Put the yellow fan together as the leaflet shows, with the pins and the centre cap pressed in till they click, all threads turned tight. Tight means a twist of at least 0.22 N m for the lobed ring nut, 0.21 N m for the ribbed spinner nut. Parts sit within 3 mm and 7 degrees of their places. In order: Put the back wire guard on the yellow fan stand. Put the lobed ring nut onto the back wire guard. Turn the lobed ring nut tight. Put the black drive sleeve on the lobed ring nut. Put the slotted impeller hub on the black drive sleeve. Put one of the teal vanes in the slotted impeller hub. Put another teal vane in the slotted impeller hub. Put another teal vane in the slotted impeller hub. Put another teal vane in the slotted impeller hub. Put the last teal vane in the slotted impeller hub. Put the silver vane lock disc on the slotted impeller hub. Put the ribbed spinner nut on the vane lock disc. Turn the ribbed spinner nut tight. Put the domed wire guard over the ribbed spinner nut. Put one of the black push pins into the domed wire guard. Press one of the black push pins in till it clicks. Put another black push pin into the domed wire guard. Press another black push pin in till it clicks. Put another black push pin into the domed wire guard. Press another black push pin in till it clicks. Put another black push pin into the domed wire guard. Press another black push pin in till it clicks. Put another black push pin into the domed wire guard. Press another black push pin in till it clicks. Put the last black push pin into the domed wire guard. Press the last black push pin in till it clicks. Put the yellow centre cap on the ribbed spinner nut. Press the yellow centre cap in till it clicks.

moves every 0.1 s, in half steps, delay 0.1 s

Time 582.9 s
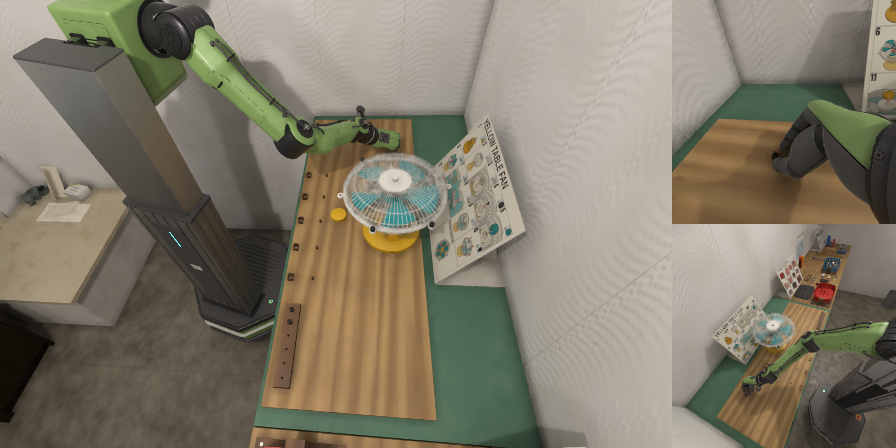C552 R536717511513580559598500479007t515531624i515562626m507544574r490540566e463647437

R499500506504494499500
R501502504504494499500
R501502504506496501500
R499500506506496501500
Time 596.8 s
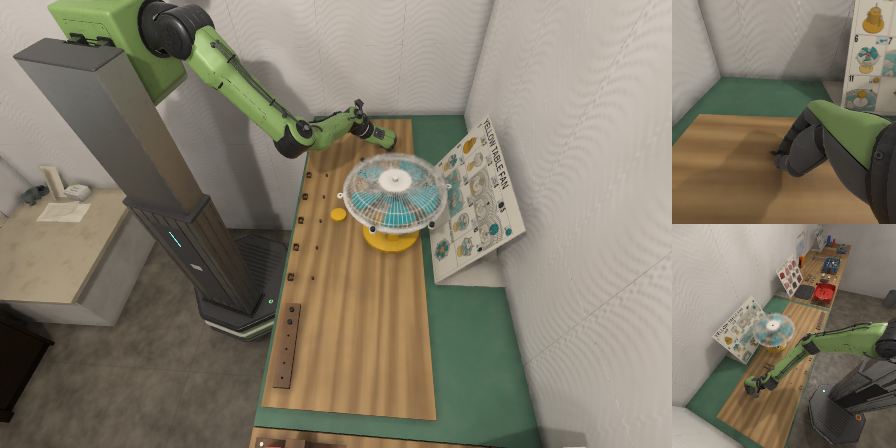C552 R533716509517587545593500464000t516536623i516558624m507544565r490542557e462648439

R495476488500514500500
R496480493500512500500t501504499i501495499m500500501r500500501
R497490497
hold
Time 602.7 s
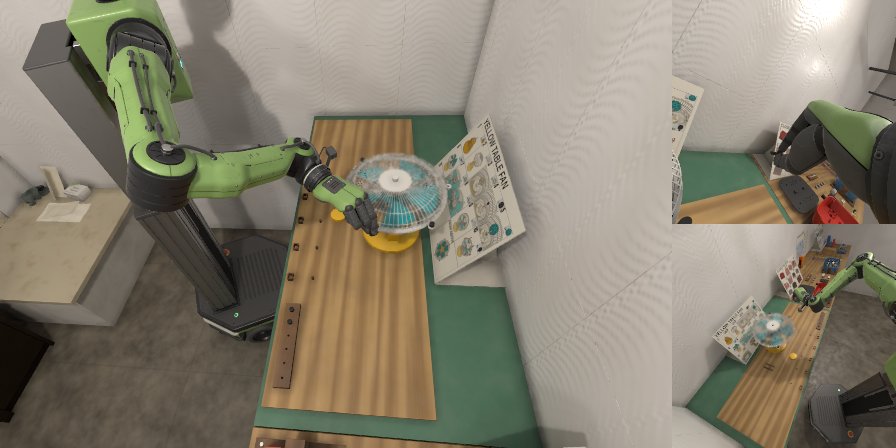C552 R509648361544579458554439442000t516537624i516558625m507544565r490542557e427592348

hold
R500500500
R500508498498496504500
R502518494494494510500
R504528490490490518500
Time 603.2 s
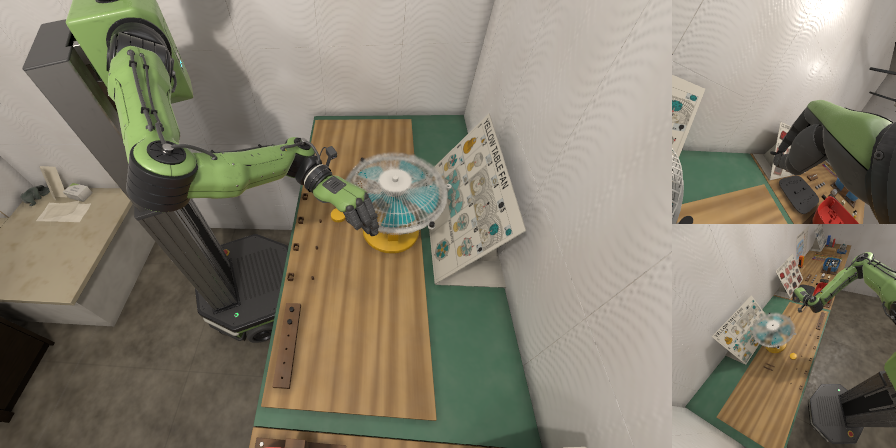C552 R509649361544580458555439443000t516537624i516558625m507544565r490542557e428591348

R504538486488486524500
R504544484488482526500
R502546484488480528500
R502544484488480528500i501493498r500500501
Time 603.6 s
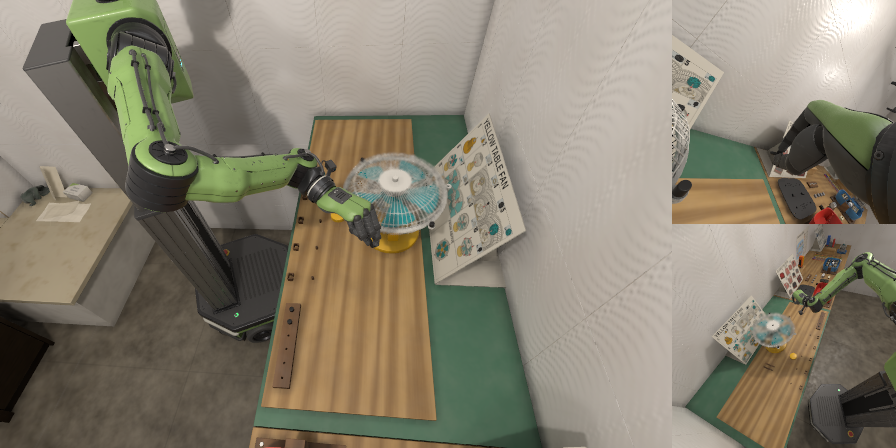C552 R509655358537582456567444452000t516537624i516558625m507544565r490542557e427592348

R502544484488480526500i501494498
R500544482488478526500
R498544482488476526500
R498544482490476524500
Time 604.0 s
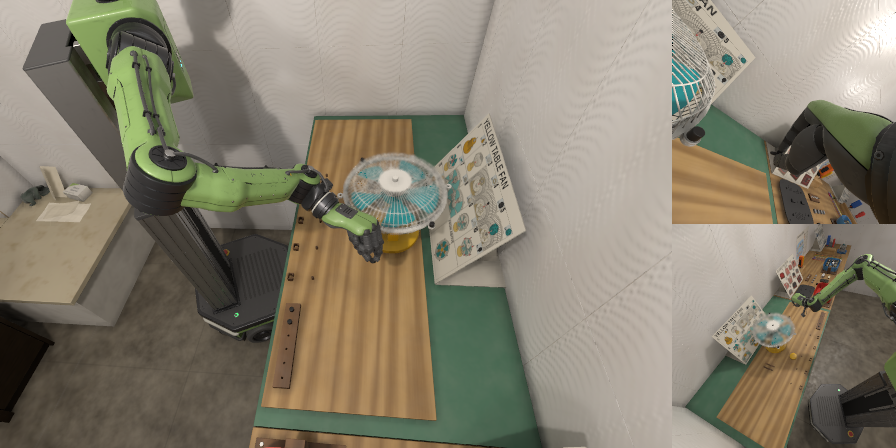C552 R509666354526584452585457471000t516537624i516558625m507544565r490542558e426594347

R498542482490474524500t501507498i501493498e502496500
R496542484490474524500t501506498i501494498e502498500
R492542482492474524500e488512496
R492540482492472522500e482520494
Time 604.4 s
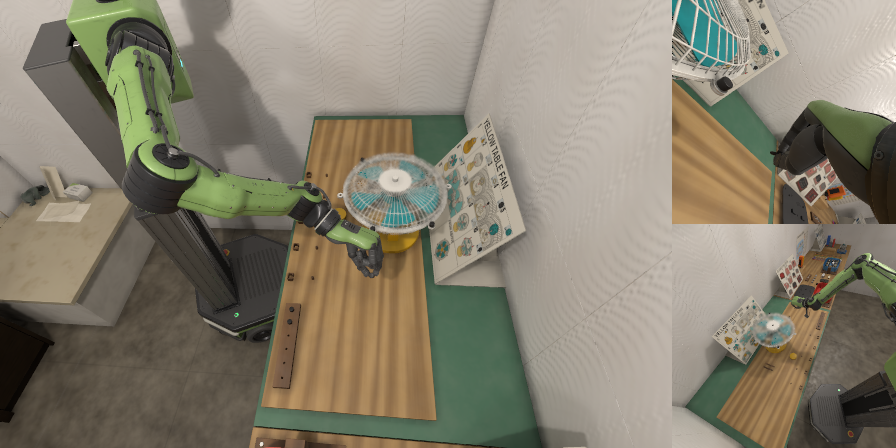C552 R509676349520584449595472491000t516537624i516558625m507544565r490542558e427593348

R492540482492472520500e482518496
R490538482494472520500e490512498
R488538482494470520500e492508498
R486536480494470518500
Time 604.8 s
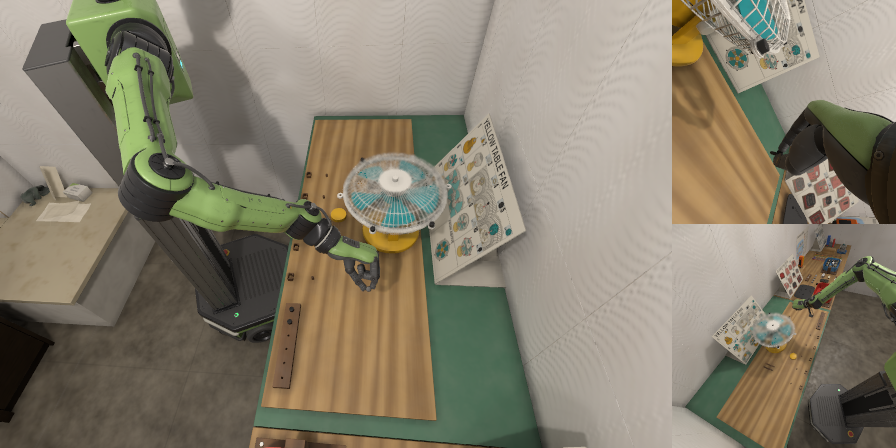C552 R507684345518584448598487513000t516537624i516557625m507544565r490542558e423596347

R484534480496468516500
R482532480498468516500
R478532480498468514500
R476530480498466512500
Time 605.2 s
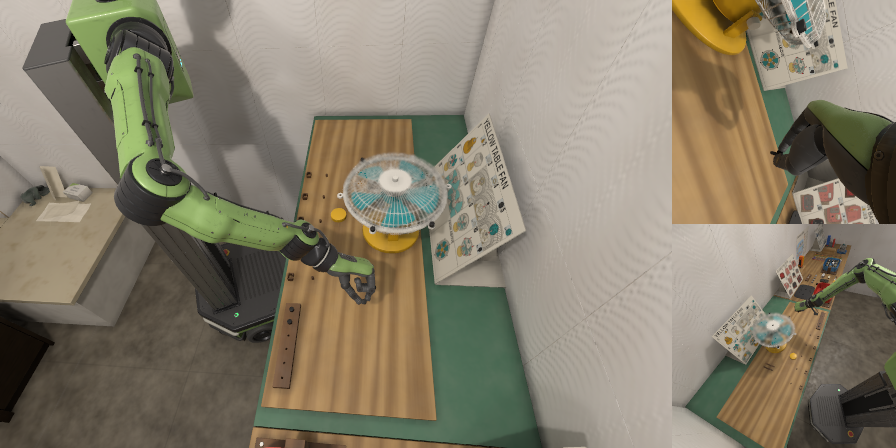C552 R503692341519584449593500536000t516537624i516557625m507544565r490542558e421598346

R474528480498466510500t500507498
R470526478500466510500t500506498
R466524477500464508500
R462522477502464504500
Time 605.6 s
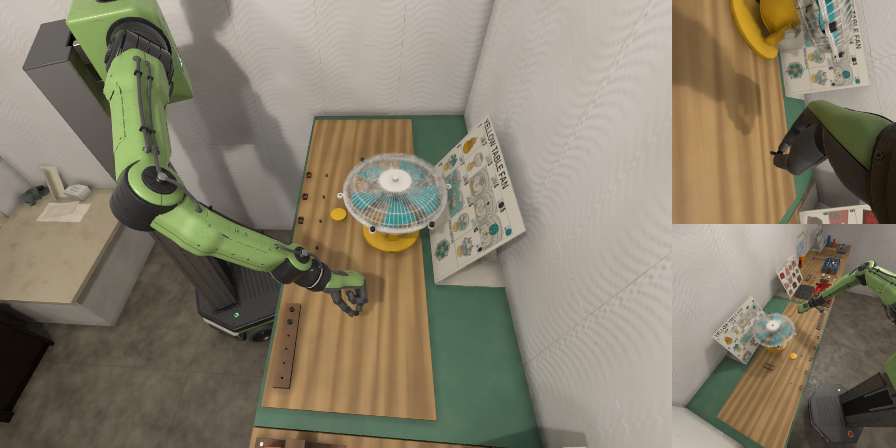C552 R498698336525585454581508558000t516537624i516558625m507544565r490542558e418601345

R458520477502464502500i501493498
R454518477502464500500i501494498
R452514477502464496500
R448512477504466494500
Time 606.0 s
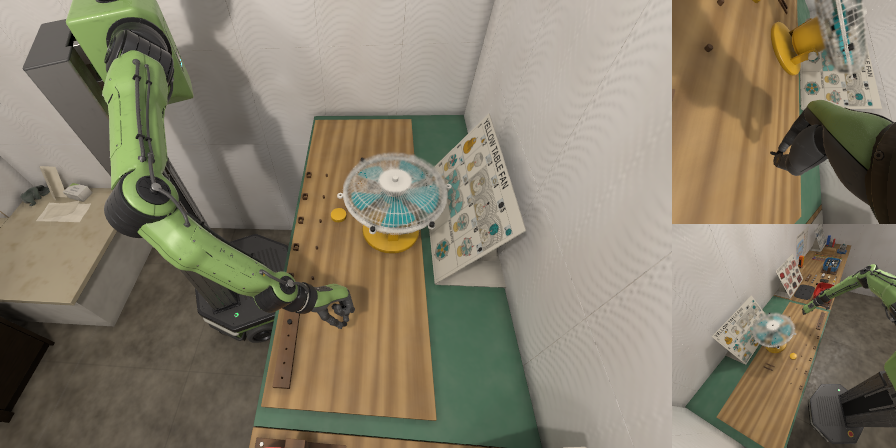C552 R490702331535586463562508578000t516536624i516557625m507544565r490542558e413605345

R444510477502466490500
R442506479502466486500
R440504481502468484500
R436502481500470480500
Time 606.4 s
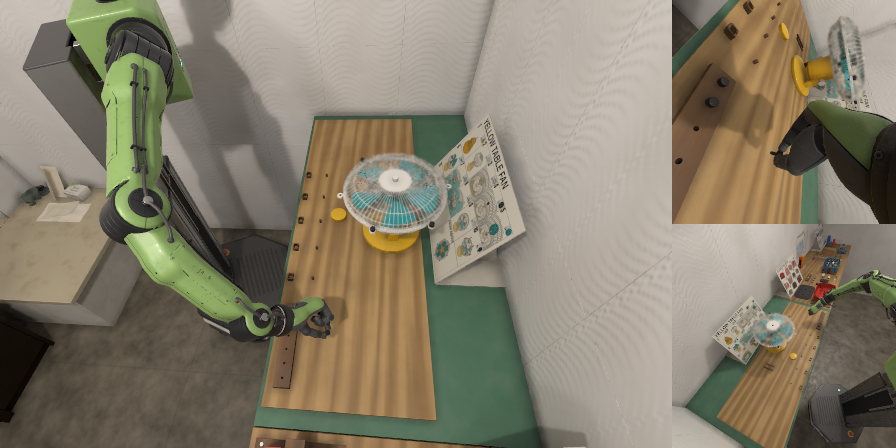C552 R479705327549583475541503591000t516536624i516557625m507544565r490542558e407612345

R432502481498472478500
R430504483496476474500
R430504485494478472500t501508498i501492498r500500499
R430504487492482472500t501510497i501491497m500501499
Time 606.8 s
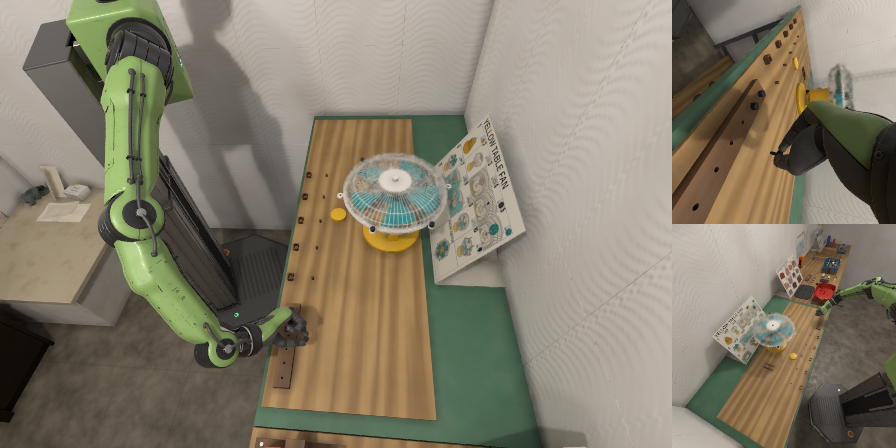C552 R465705323566574486522499598000t516536624i516557625m507544565r490542558e400619347

R438502489492486474500t501506499i501494498
R452502493494490480500
R470500498494494488500m500499501
R486500498496498494500
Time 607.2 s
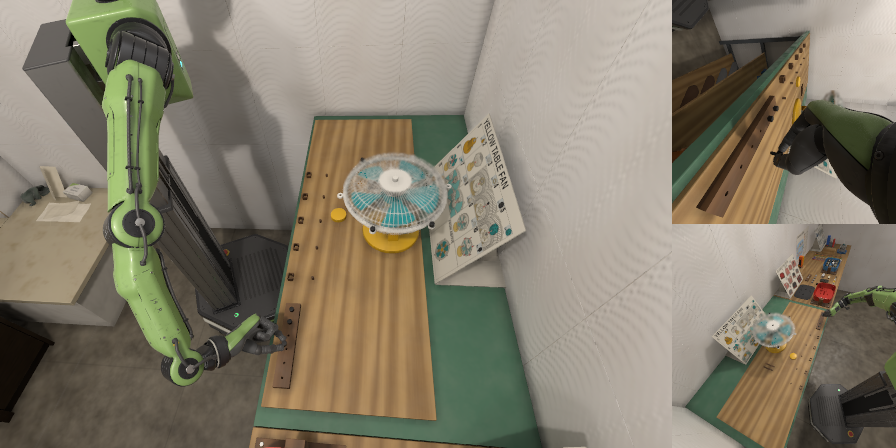C552 R453705321580559491511501599000t516536624i516557625m507545564r490542557e395628351

Rr500500501
hold
hold
R504512504498502502500
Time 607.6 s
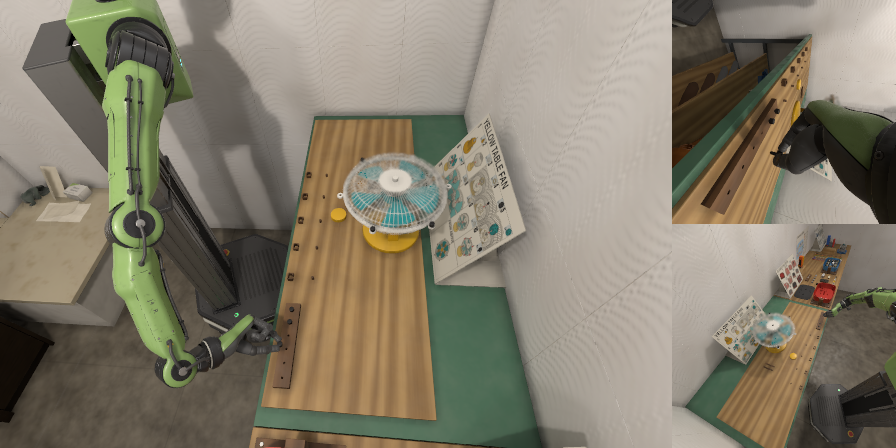C552 R451705320582557491510502599000t516536625i516557625m507544565r490542558e395628352

R508522506496504502500
R508528508496506502500
R506526506498508502500
R502522504498508500500
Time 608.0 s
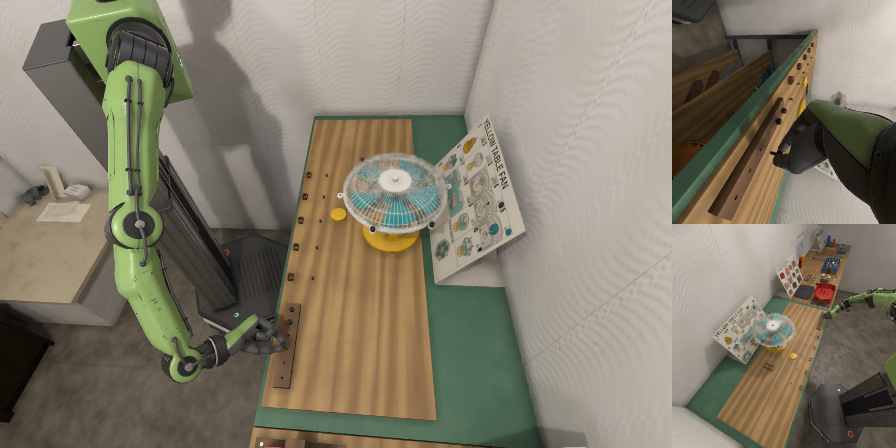C552 R452709321581557486513505599000t516536625i516557625m507544565r490542558e394629352

R500516502500506500500
R500510500500504500500
hold
hold
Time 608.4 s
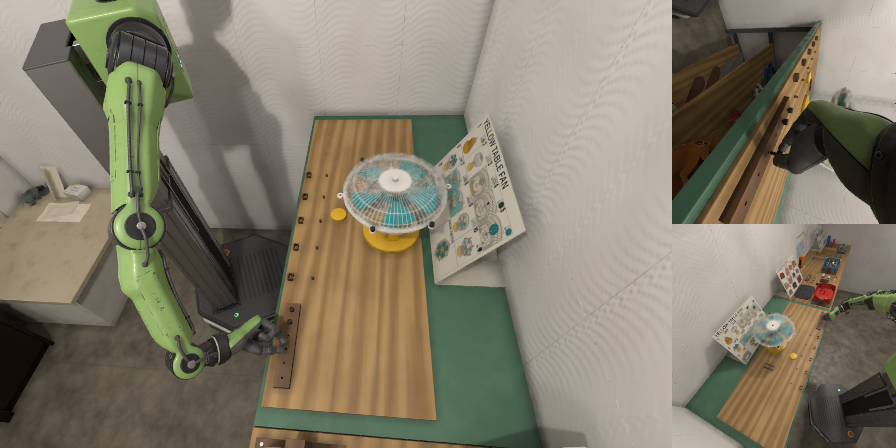C552 R453712322580557483517505598000t516536625i516557625m507544565r490542558e393631353

hold
R500504500500502500500
R500508500
R500508502500502500500
R500506502500504500500
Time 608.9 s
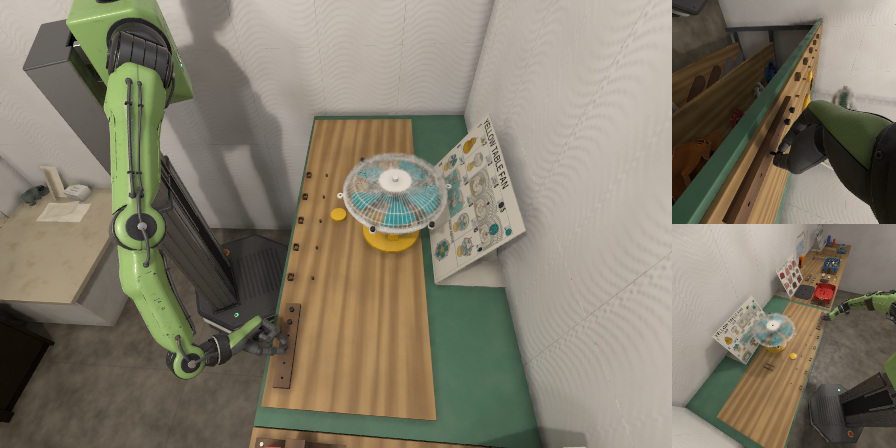C552 R453713322580557482519505598000t516536624i516557625m507544565r490542558e393632354

R500508502t502508498i501493498
R500508500500504500500t503509497i501492497m500501499r500500499
R500508500t503511496i501491497r500501498
Rt499505498m500501498
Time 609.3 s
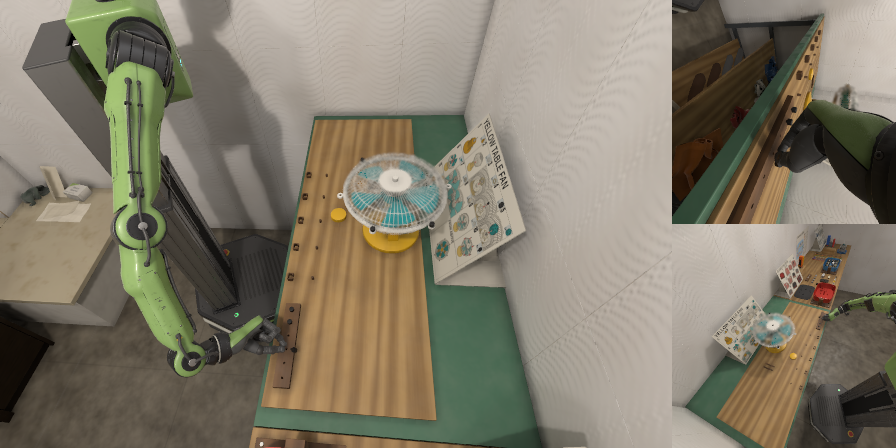C552 R453715322580557479521505598000t517541623i517553624m507545564r490542558e393633354

Rt498498501i499503502m499499510r500498509
Rt498499502i499501502
Rt499501501i500500501
Rt500503500i501496500m500500503
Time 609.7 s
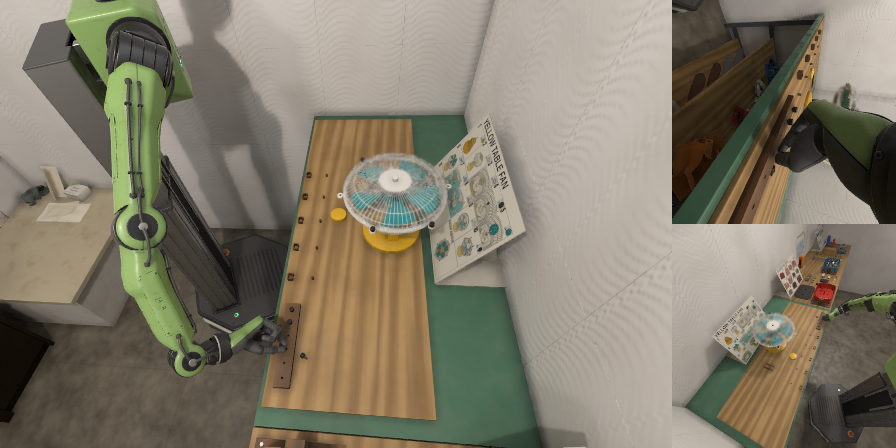C552 R453715322580557479521505598000t515540624i516555626m506543573r490540565e393633355

Rt501504499i501495499
Rt501509497i502490497m500500498r500500498
R500494500500496500500t501507497i501492497
R500484498500492500500t500499499i500500499m500500499r500500499
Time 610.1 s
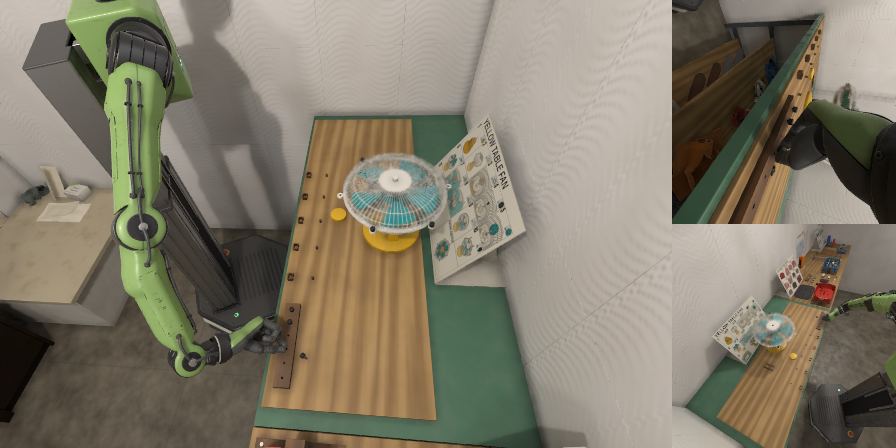C552 R453715322580557480521505598000t515542624i517553626m506544573r490541565e393633355

R504474496502490502500t500491500i498509500m500500501r500500501
R510468494504492506500t500488500i498511500m500500502r500500502
R522468492508498510500t500490501
R534474491510508516500
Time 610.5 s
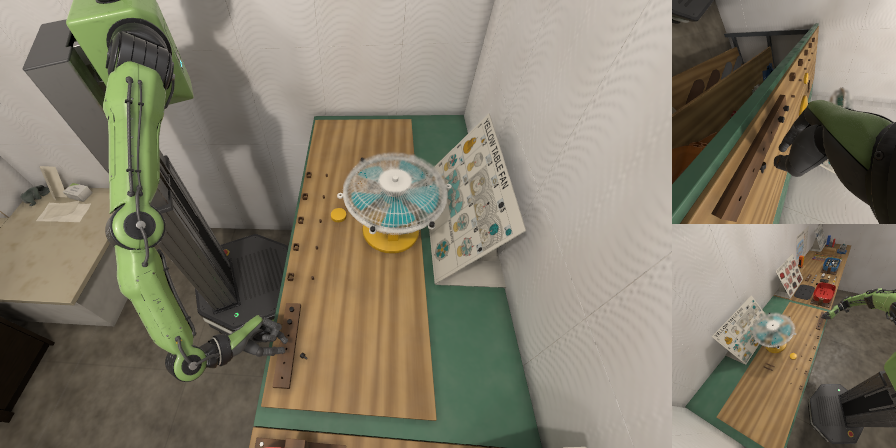C552 R454709321579560486515504599004t515533624i516560625m506544574r490541566e394630352

R540478489510514520500
R540480489508516522500
R534484491506514518500i500501500
R524488492504510512500
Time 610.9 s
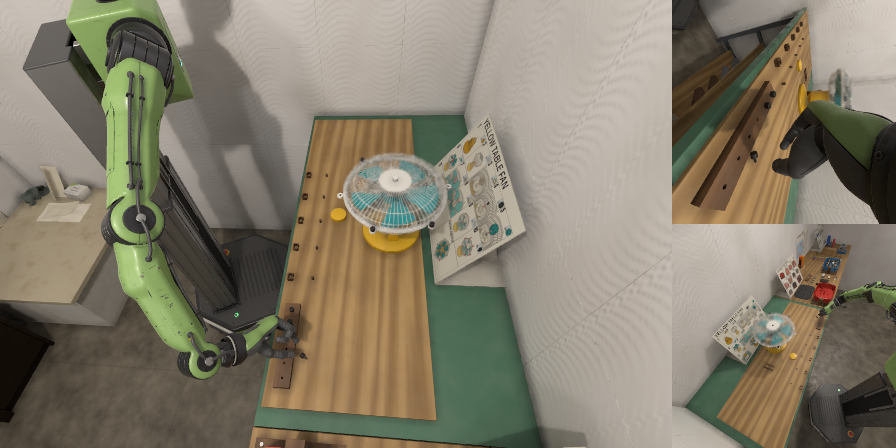C552 R461706319569570483523500597009t515530625i515563625m506544574r490541566e398623349

R514494496502506506500
hold
hold
hold
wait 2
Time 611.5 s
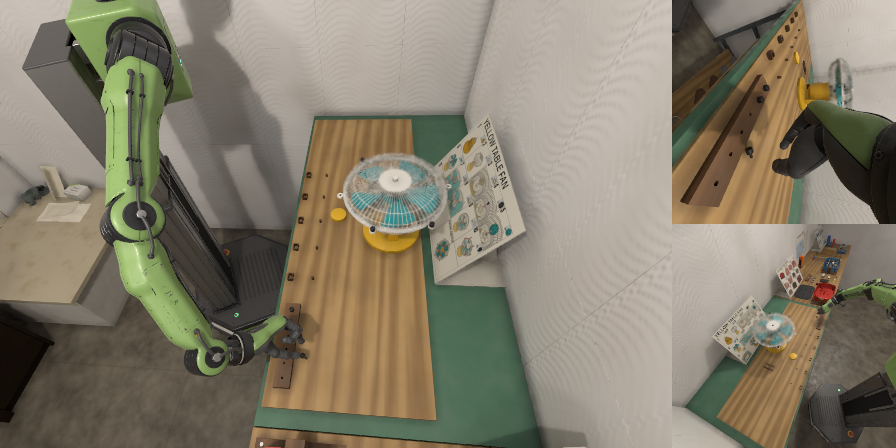C552 R464704318564574481528500596009t515529625i515563625m506544574r490541566e400620348

R498500498
hold
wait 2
R500504502e502506500
R500518502e502520500
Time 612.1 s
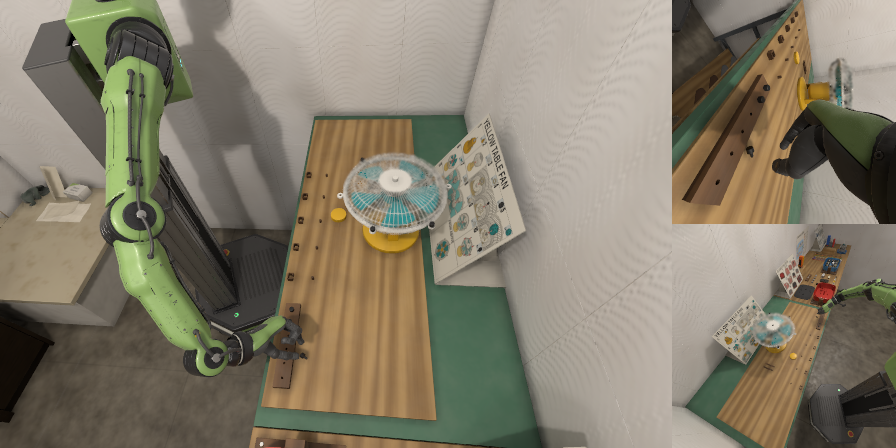C552 R464704317564574481528500596009t515529625i515563625m506544574r490541566e400620348

R500532500e500534500
R500540498e500540500
R500536498e502538500
R502522500e502526500
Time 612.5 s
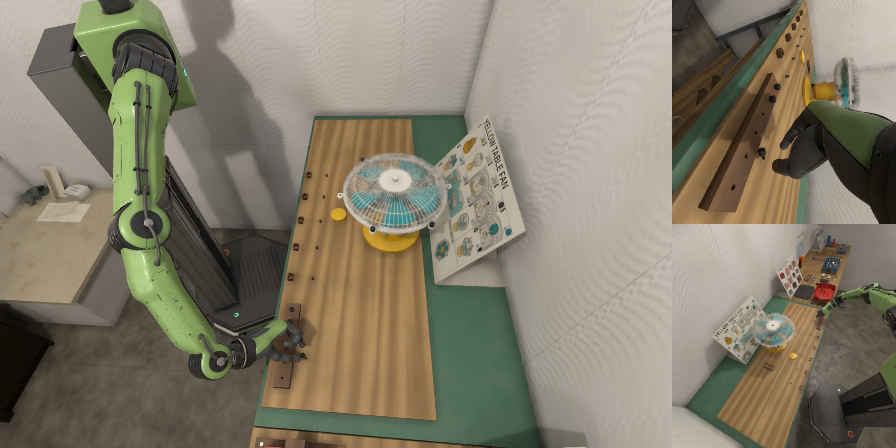C552 R464711317564574481528500596009t515529625i515563625m506544574r490541566e400626348

hold
hold
hold
hold
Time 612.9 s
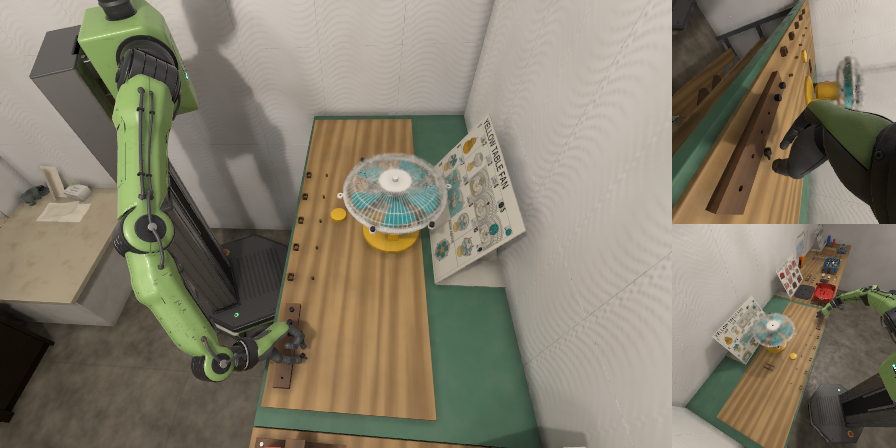C552 R464713317564574481528500596009t515529625i515563625m506544574r490541566e400629348

hold
R498510502500504500500
R498520504500508500500
R500522504500510500500
R500518502500510500500
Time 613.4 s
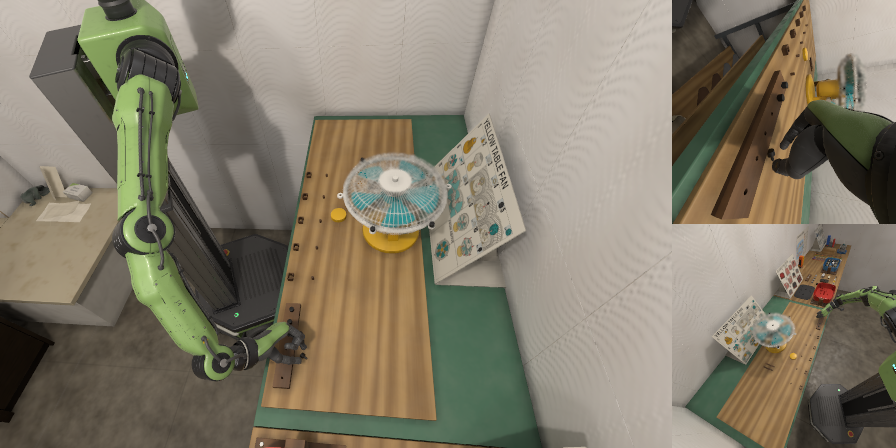C552 R464715318564574480531500595009t515529625i515563625m506544574r490541566e400630348

R500514500500508500500
R498512500500506500500
hold
R500502502
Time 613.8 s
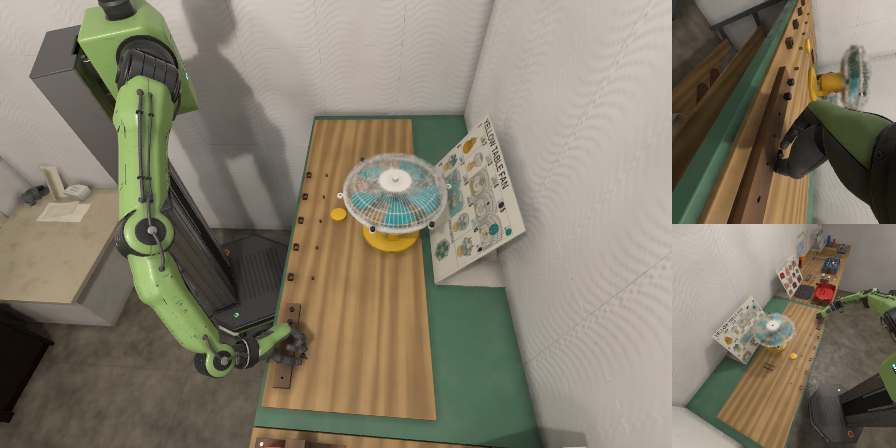C552 R464719318562574476536500593009t515530625i515563625m506544574r490541566e399632349

hold
hold
Rt501505500i500497501
Rt501506500
Rt501506500i501495500
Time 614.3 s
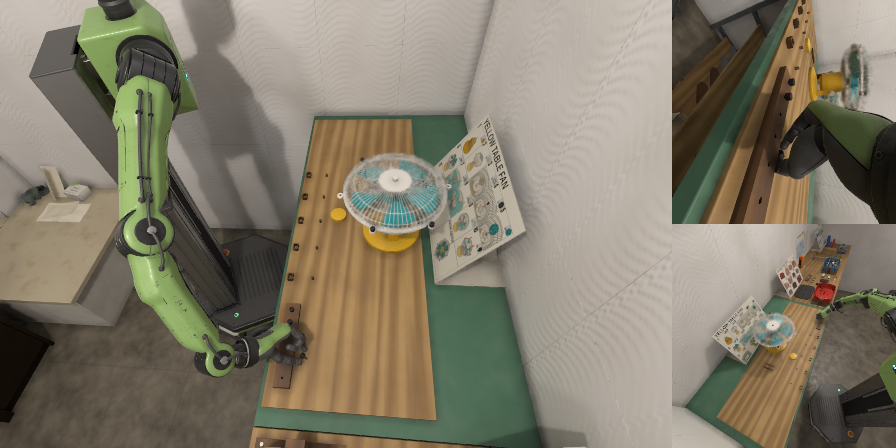C552 R464719318562574476537500593008t514530625i515562625m506544574r490541566e399632349

Rt500506500i501493500
R500502498t500506500i501492500
Rt501502499i501496499
Rt501506498i501492497m500500499r500500499
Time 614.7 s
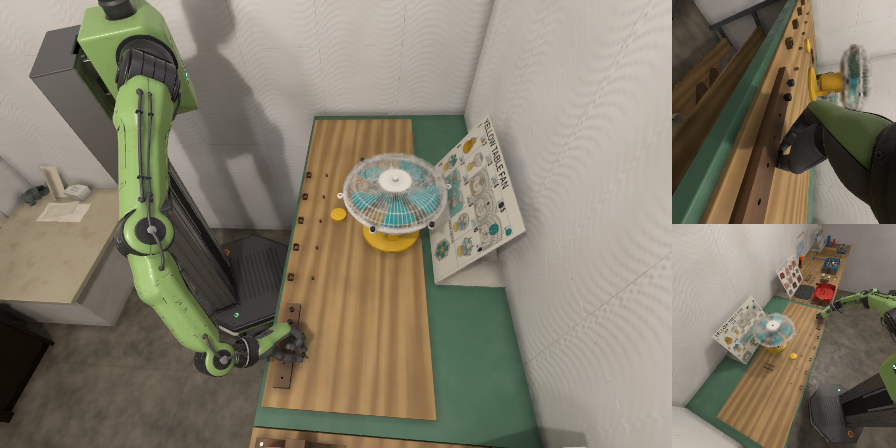C552 R464718318562574476536499593002t514535625i515560627m506544574r490541566e399632349

Rt502511496i502488495m500500497r500500497
Rt502513496i502490495
Rm500500497r500500497
Rt502511496m500500497r500500497
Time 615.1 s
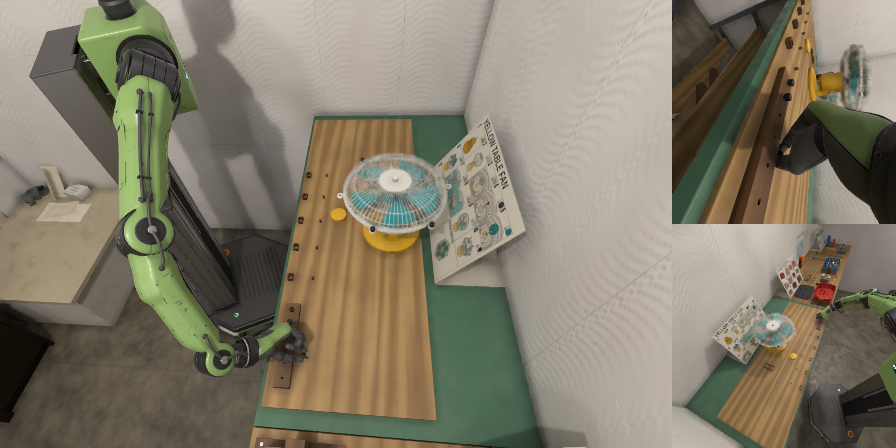C552 R464718318562574476536499593001t514535625i516558627m506544572r490541564e399632349

R500496498500498502500i502489496m500500497
R500490498500494502500t502510497m500500497r500500497
R502484500500492500500t502508498i501490497m500500497r500501497
R500482500500490500500t502505498i501494498m500500497
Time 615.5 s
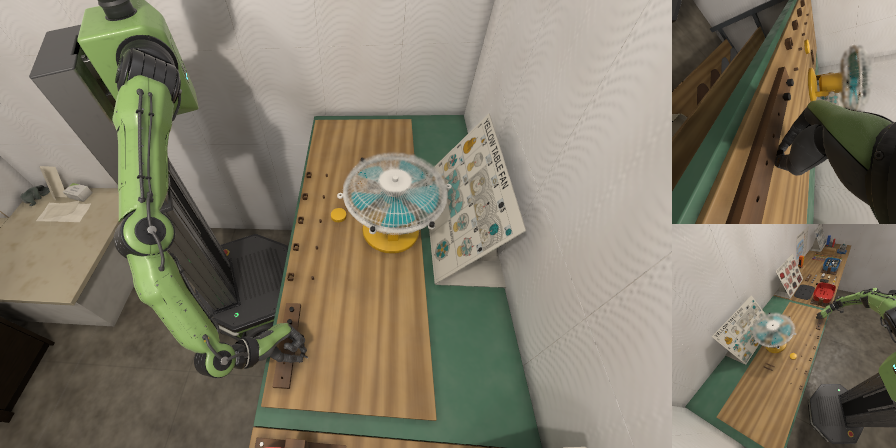C552 R464718318562575477535500594000t514536624i516558626m506544569r490541561e399631349

R498476502500486500500t502505499i501495499
R498472502500484500500m500500499
R500478502500488500500m500500501r500500501
R500484500500492500500
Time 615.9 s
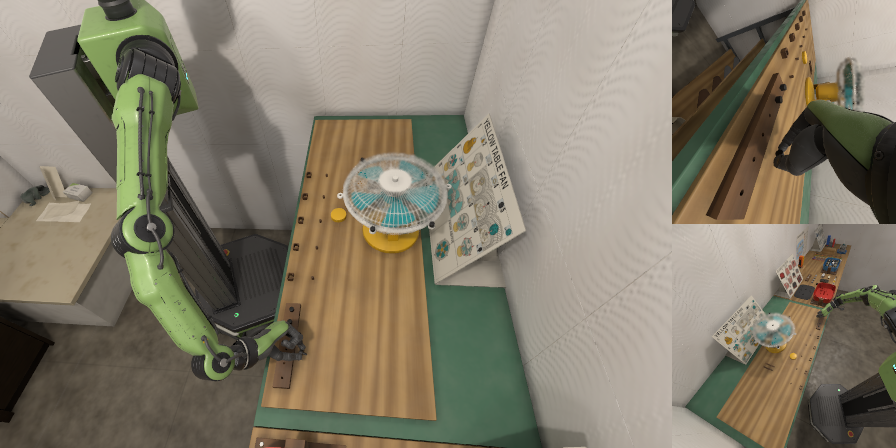C552 R464713318564575483526500597001t515535625i516558626m506544566r490542558e400628347

hold
R500496502500498500500
hold
hold
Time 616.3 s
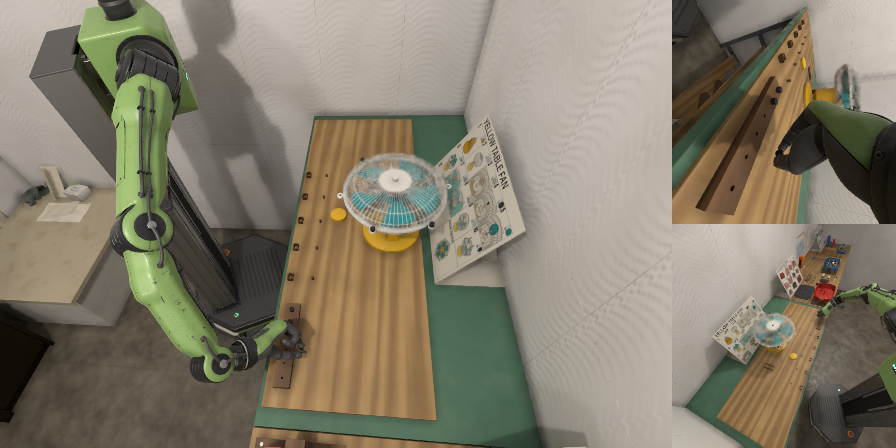C552 R464711318565575485522500597001t515535625i516559626m506544567r490542559e401627347

R500498500506504502500
R500498502510508504500
R498498504516512508500
R496496504520516512500
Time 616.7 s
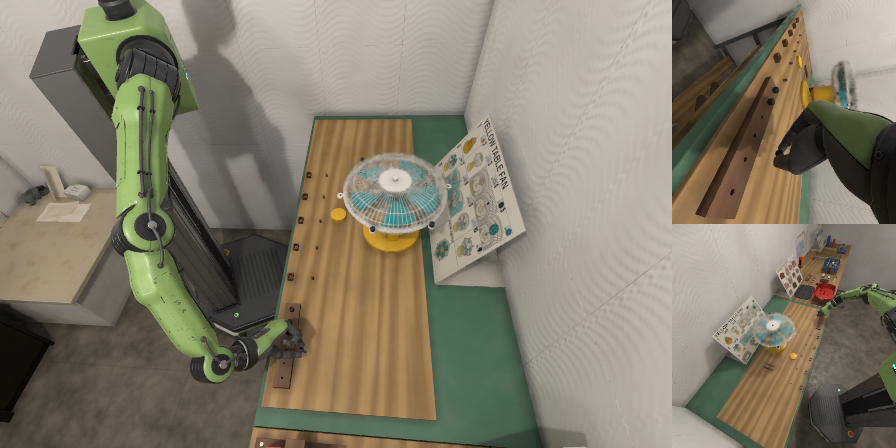C552 R464711319563577486526496596001t515535625i516559626m506544567r490542559e401627347

R496496504524518516500
R498496506524520516500
R498496506524520516500
R496494506524522516500
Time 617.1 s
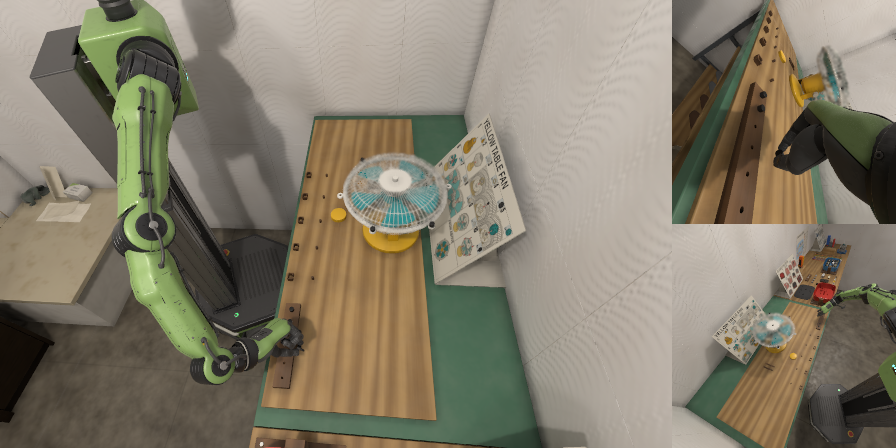C552 R463710320553584492538485591001t515535625i516559626m506544567r490542559e402627347

R496496504526522516500
R496496504526522514500
R496496504524520514500
R498498506524520516500
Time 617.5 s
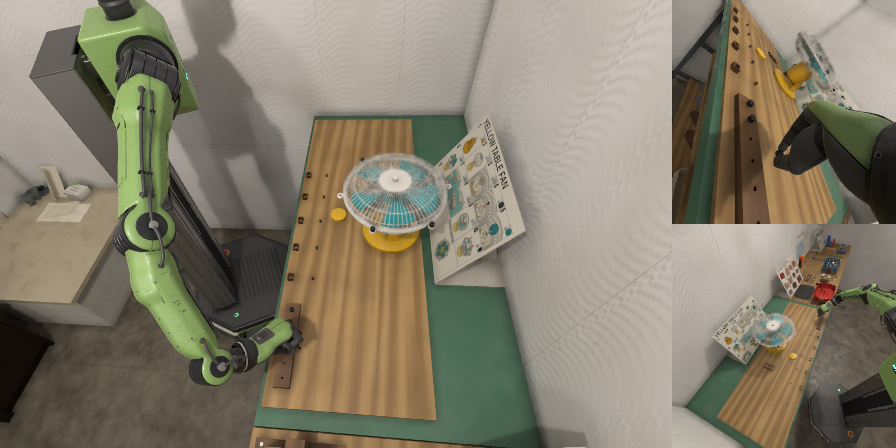C552 R462709321541591501557474578001t515535625i516559626m506544567r490542559e402627347

R498498506524522516500
R496498504524522516500
R496496504524522514500
R496496504524522514500
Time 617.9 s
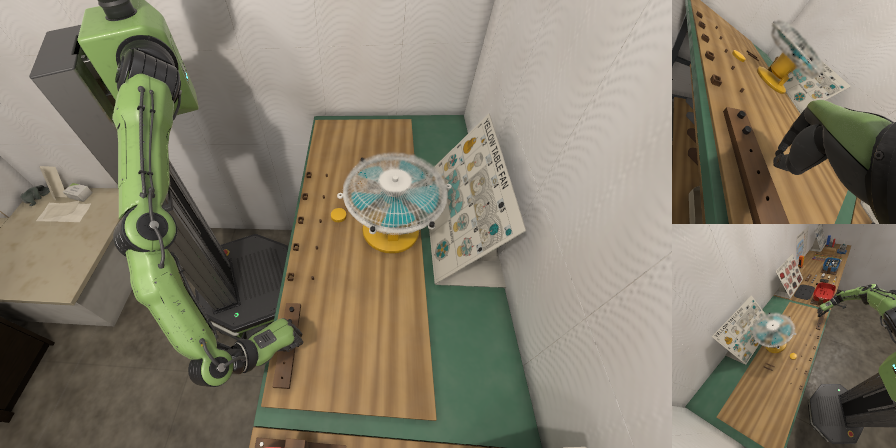C552 R461709322530595512572470563001t515535625i516559626m506544567r490542559e402627347

R496498504524522514500
R496498504524522516500
R496498504524522516500
R496498502524522514500
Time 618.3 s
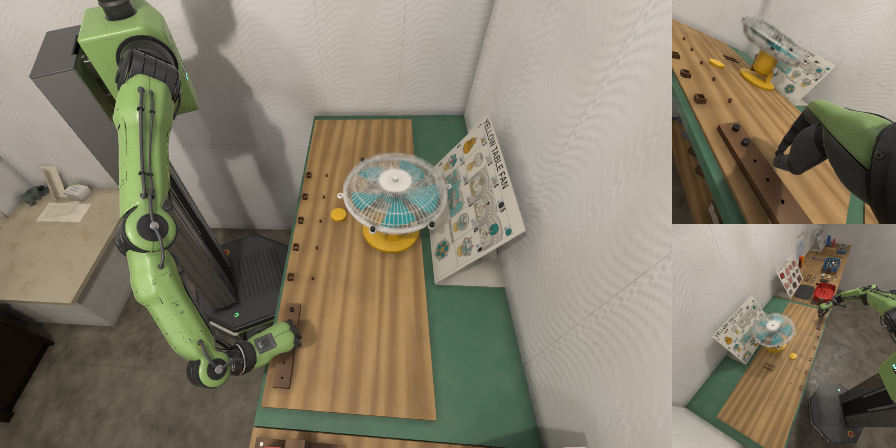C552 R459709324522594524584469544001t515535625i516559626m506544567r490542559e402628348

R494500502524522514500
R494500502524522514500
R496500504524522514500
R496500504524522514500
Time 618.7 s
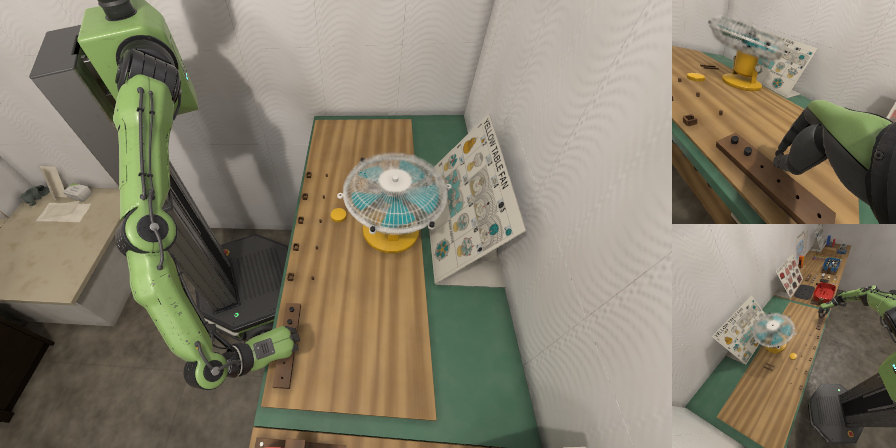C552 R458708325517591537593473524001t515535625i516559626m506544567r490542559e401629348

R496500504524522514500
R494500504526522514500
R494500502526522514500
R494500502524522514500
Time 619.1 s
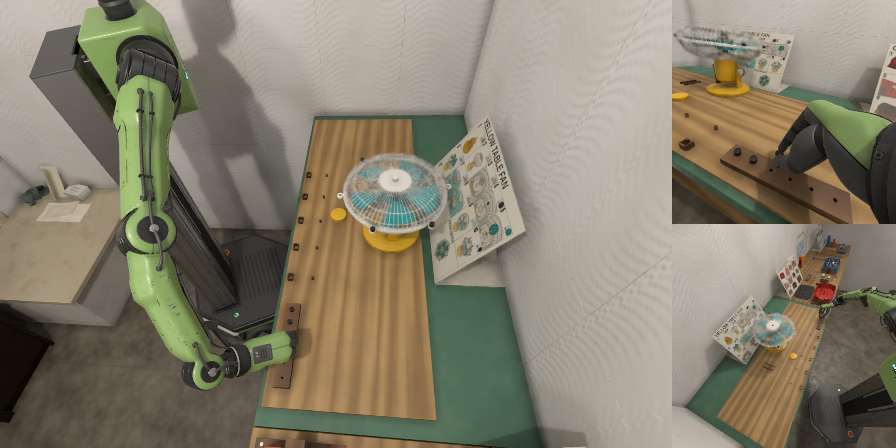C552 R457708326515585551598481504001t515535625i516559626m506544567r490542559e401631348

R494500502524522514500
R494500504524520514500
R494502504524520514500
R494508504522520512500
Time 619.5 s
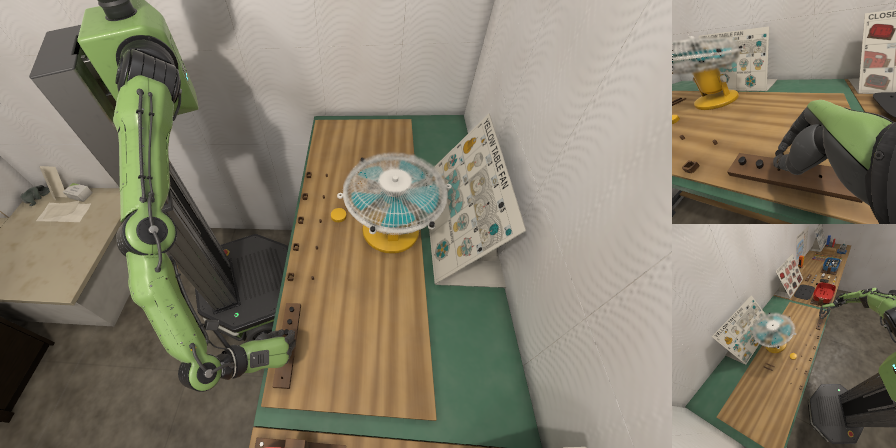C552 R456708327515576563599492486001t515535625i516559626m506544567r490542559e400632349

R496514502514516506500
R498516502506512502500
R500512500
hold
